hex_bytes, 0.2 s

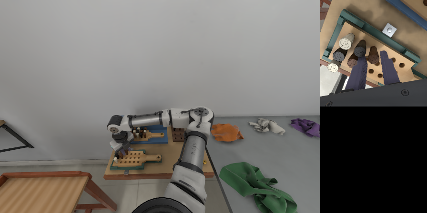R -195 576 337, 1 100 1, 69 -1 72, 24. Base. Camera 644, 0 60 80, 100 0 0

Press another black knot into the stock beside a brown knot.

7F880C6C7800800800C81800800800
